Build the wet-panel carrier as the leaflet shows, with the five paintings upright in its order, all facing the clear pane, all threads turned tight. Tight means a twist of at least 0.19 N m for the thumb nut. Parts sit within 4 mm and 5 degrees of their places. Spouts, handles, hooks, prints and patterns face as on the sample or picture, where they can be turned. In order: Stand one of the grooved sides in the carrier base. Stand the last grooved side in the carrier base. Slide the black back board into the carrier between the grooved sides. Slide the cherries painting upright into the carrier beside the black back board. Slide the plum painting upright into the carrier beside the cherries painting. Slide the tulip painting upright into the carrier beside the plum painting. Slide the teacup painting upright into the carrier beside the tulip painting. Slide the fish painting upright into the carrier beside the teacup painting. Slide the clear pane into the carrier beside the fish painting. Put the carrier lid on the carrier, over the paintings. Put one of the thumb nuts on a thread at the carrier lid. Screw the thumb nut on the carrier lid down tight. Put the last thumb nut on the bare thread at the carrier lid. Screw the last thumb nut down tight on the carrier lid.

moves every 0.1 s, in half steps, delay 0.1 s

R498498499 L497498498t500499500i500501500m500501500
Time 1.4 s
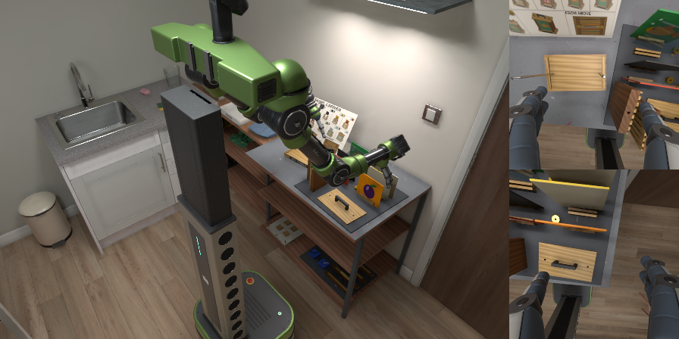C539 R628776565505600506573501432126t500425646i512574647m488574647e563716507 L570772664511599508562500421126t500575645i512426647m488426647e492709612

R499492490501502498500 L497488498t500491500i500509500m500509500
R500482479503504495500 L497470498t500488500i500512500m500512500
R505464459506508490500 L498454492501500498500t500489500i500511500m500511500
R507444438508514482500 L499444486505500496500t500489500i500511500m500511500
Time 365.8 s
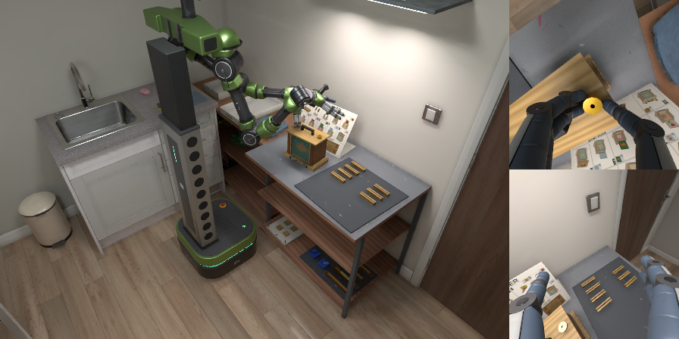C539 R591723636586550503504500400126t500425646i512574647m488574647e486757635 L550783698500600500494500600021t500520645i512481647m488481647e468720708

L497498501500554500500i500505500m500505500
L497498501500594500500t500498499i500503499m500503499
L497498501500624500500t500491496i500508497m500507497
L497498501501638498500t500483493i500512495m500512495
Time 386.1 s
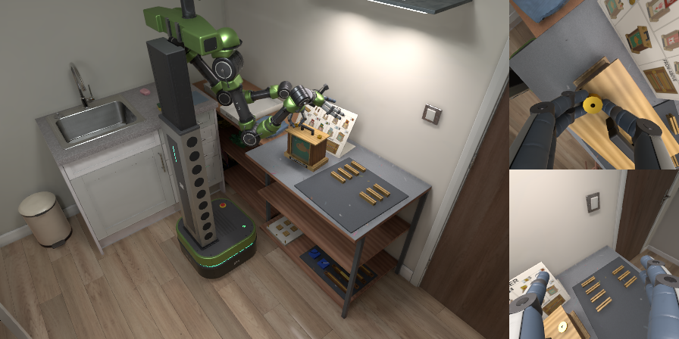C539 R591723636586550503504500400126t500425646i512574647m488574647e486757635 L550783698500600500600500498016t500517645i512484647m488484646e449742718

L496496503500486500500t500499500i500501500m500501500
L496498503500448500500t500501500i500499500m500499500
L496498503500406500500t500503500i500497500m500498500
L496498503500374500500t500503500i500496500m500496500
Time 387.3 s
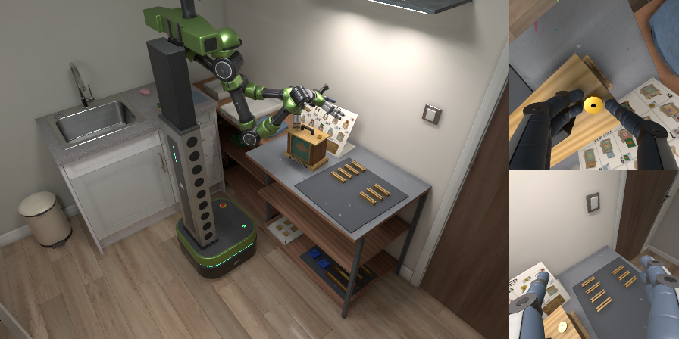C539 R591723636586550503504500400126t500425646i512574647m488574647e486757635 L550783698500600500496500600031t500525645i512477647m488477647e468720708

hold
hold
hold
Lt500495500i500506500m500506500
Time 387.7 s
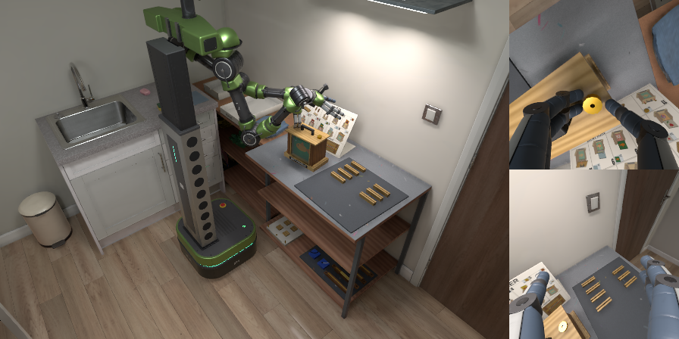C539 R591723636586550503504500400126t500425646i512574647m488574647e486757635 L550783699500600501492499600031t500525645i512477647m488477647e469719707

L498498499500504500500
L497498501500506500500t500495500i500506500m500506500
L497498501500518500500t500495500i500506500m500506500
L497498501498552499500t500495500i500506500m500506500
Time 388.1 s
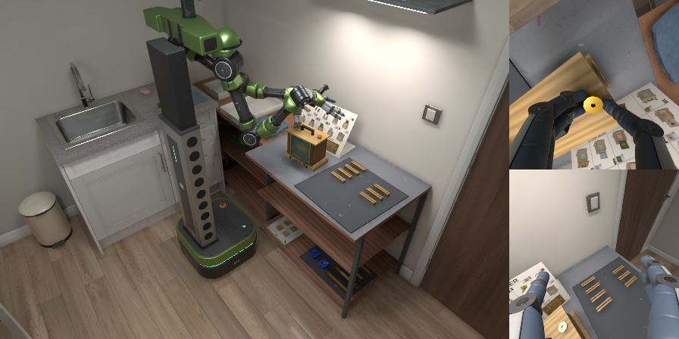C539 R591723636586550503504500400126t500425646i512574647m488574647e486757635 L550783698500600501496499600020t500519646i512482647m488482647e468720707

L497498501498594499500t500497499i500504499m500503499
L497498501500624500500t500490496i500509496m500507497
L497498501500640500500t500483492i500514494m500512494
L497498501501644498500t500481491i500515493m500514494
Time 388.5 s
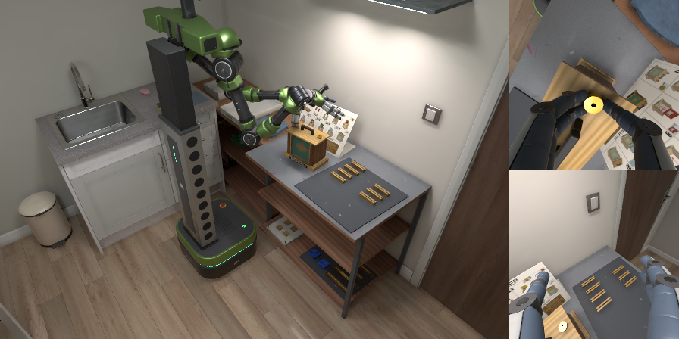C539 R591723636586550503504500400126t500425646i512574647m488574647e486757635 L550783698499600499543501590017t500518645i512484647m488484647e462729709

L497498501501644498500t500481492i500515494
L497496501501644498500m500514495
L497496501499636497500
L497496501500600496500
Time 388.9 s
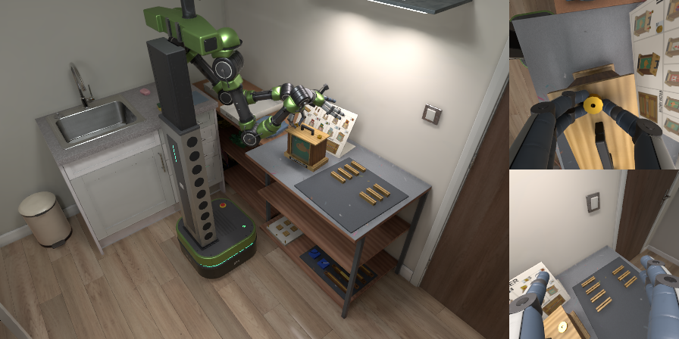C539 R591723636586550503504500400126t500425646i512574647m488574647e486757635 L550783698498600500595502532016t500517645i512484646m488485646e452739715

hold
L497496501499524497500
hold
hold
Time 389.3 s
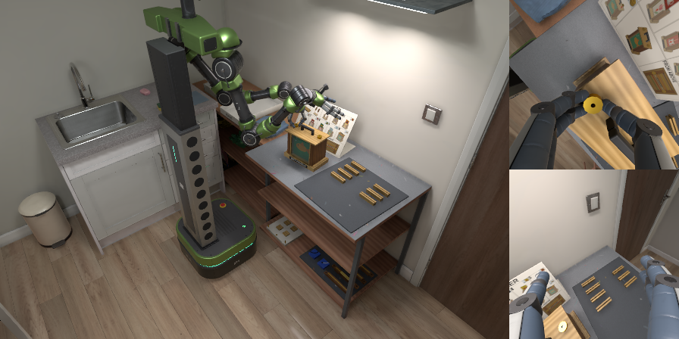C539 R591723636586550503504500400126t500425646i512574647m488574647e486757635 L550783698500600501600500499016t500517645i512484647m488485646e449742718

hold
hold
L497496501500496500500t500491497i500508498m500507498
L497496501500486500500t500499500i500501500m500501500
L496496503500448500500t500501500i500499500m500499500
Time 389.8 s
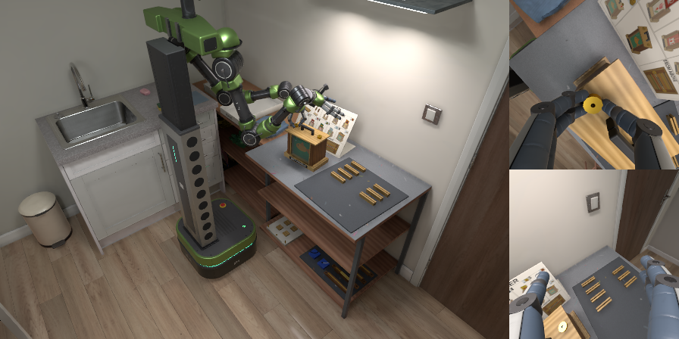C539 R591723636586550503504500400126t500425646i512574647m488574647e486757635 L550783698500600500600500500017t500518645i512483647m488484647e450742718

L496498503500406500500t500503500i500498500m500498500
L496498503500374500500t500503499i500496499m500497499
L497498501501360498500t500505500i500493500m500494500
L497498501502356497500t500505500m500495500
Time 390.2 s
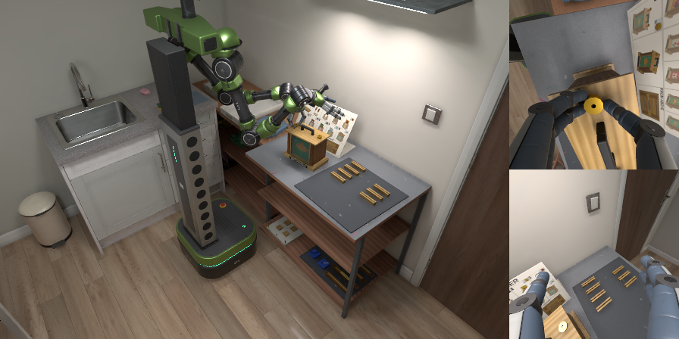C539 R591723636586550503504500400126t500425646i512574647m488574647e486757635 L550783698498600499583502555025t500522645i512480647m488481647e454738714

L497496501502354497500t500503500i500497500
L499496502504354497500t500500501
L497496501503362499500
L496494503503398499500t500499500
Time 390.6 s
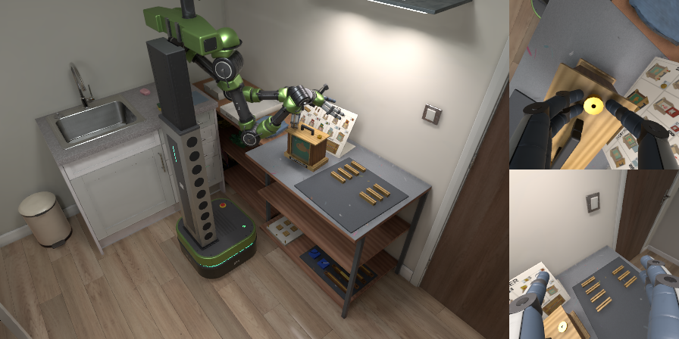C539 R591723636586550503504500400126t500425646i512574647m488574647e486757635 L550783698500600499518501598030t500524646i512477647m488477647e464725708

L495496504
hold
hold
hold
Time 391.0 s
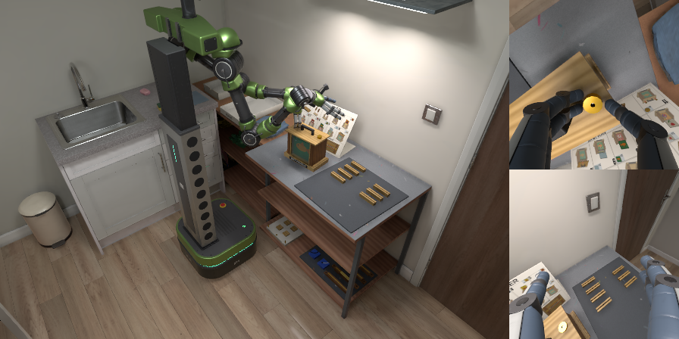C539 R591723636586550503504500400126t500425646i512574647m488574647e486757635 L550783699500600500493500600030t500524645i512477647m488477647e469720708

hold
hold
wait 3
Lt500496500i500505500m500506500
L496496500500502500500
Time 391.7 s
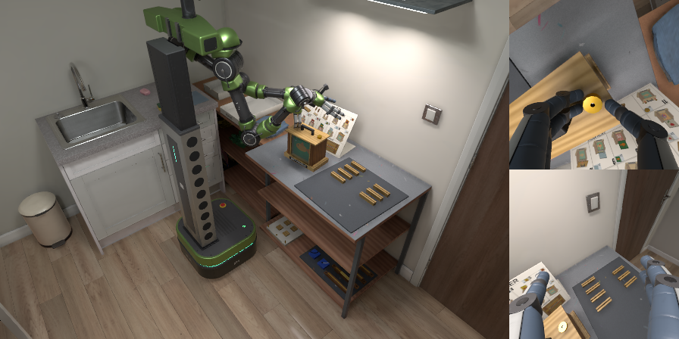C539 R591723636586550503504500400126t500425646i512574647m488574647e486757635 L550783699500600500493500600030t500524645i512477647m488477647e469720708

L496496500500506500500t500496500i500505500m500506500
L496498500500516500500t500496500i500505500m500506500
L498498499500552500500t500496501i500505500m500501500
L497498501500592500500t500501500i500501500m500502499
